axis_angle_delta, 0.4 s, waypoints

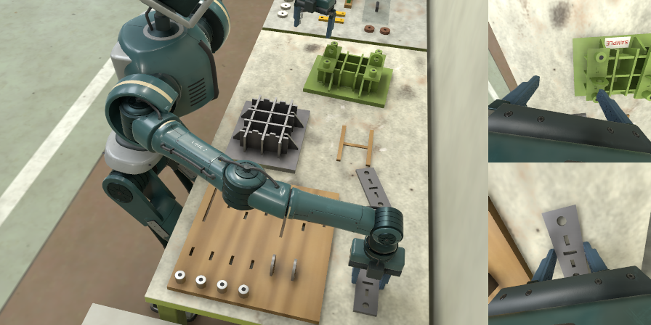R 629 -369 865, 0 1 -100, 100 0 0, 52. L 359 440 1019, -1 1 -100, 93 -36 -1, 110. Base. Camera 500 -1037 1875, -17 68 -71, 97 25 0

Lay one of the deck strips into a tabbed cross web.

right position: 0.0 0.0 1.3; gripper: 4.2
left position: 0.0 0.0 0.0
base: 0.0 0.0 0.0
